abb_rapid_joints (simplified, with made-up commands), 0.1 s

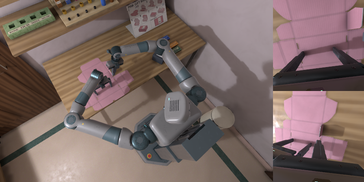R joints 95 12 -87 83 -82 81 -105, 645 70 87, 3 24 -97, -7 -97 -25, 0. L joints 88 40 -86 104 -91 92 -121, 602 208 15, 1 0 -100, -7 -100 0, 128. Torso joints 532. Base. Camera 41 302 1205, 30 -24 -92, -61 -79 1
T_ROB_R: MoveAbsJ [95.2,12.3,-86.9,82.6,-82.3,80.9,-105.3], v10, fine, tool0;
T_ROB_R: g_MoveTo 0.0;
T_ROB_L: MoveAbsJ [88.3,40.4,-86.4,103.6,-91.1,92.5,-120.9], v10, fine, tool0;
T_ROB_L: g_MoveTo 128.0;
Set_torso [531.9];
Set_base [0.0,0.0,0.0];

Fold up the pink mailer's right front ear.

T_ROB_R: MoveAbsJ [97.4,15.3,-89.3,96.0,-82.0,84.5,-94.8], v600, fine, tool0;
T_ROB_L: MoveAbsJ [87.3,40.4,-87.0,103.5,-92.0,91.6,-121.1], v80, fine, tool0;
Set_torso [530.9];
